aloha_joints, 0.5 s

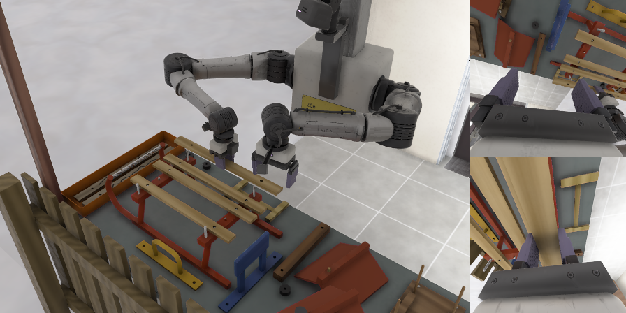R joints 96 54 -100 124 -90 83 -13, 424 -226 240, 0 0 -100, -99 12 0, 35. L joints 110 16 -95 70 108 -97 54, 599 63 436, 0 0 -100, 0 -100 0, 94. Torso joints 334. Base. Camera 1506 543 1298, -65 -44 -62, -55 84 -2
[1.923, 0.276, -1.653, 1.216, 1.884, -1.701, 0.947, 1.00, 1.670, 0.942, -1.751, 2.169, -1.577, 1.455, -0.225, 0.37, 0.334, 0.000, 0.000, 0.000]

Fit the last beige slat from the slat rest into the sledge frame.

[1.927, 0.275, -1.651, 1.211, 1.887, -1.707, 0.944, 1.00, 1.634, 0.869, -1.781, 1.781, -1.563, 1.404, -0.532, 0.26, 0.331, 0.000, 0.000, 0.000]
